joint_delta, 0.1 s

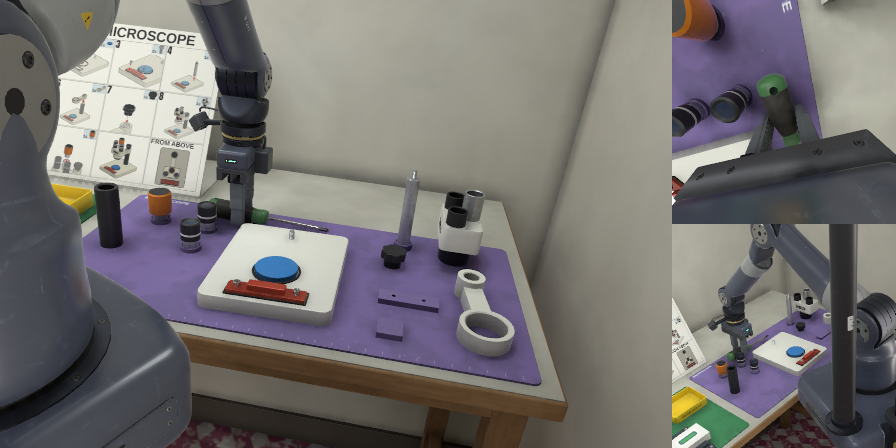R joints -23 65 70 0 45 -91, 553 209 801, 0 0 -100, 91 40 0, 33. Torso joints 547. Base. Camera -58 -331 1177, 78 46 -43, 54 -84 9

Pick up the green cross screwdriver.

R517513466500521483494
